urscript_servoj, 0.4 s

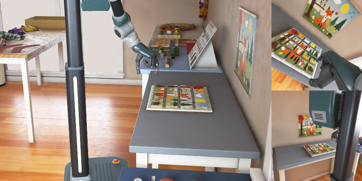R joints 18 107 -88 136 -25 -42 125, 234 -377 163, 0 1 -100, 96 -28 0, 41, tips 15 8 124, 15 86 125, 7 43 74, -10 40 66, -22 39 60. Torso joints 855. Base. Camera -55 -1941 589, 14 94 -31, 99 -15 0
servoj([0.3096, 1.8719, -1.5438, 2.3756, -0.4326, -0.7280, 2.1895])
rq_move(145)
set_thumb([0.015, 0.008, 0.124])
set_index([0.015, 0.086, 0.125])
set_middle([0.007, 0.043, 0.074])
set_ring([-0.010, 0.040, 0.066])
set_little([-0.022, 0.039, 0.060])
set_torso([0.855])
set_base([0.000, 0.000, 0.0000])

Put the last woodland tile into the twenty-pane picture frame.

servoj([0.3084, 1.8670, -1.5394, 2.3758, -0.4238, -0.7328, 2.1818])
set_index([0.015, 0.085, 0.125])
set_little([-0.021, 0.039, 0.060])
set_base([0.000, 0.000, 0.0001])
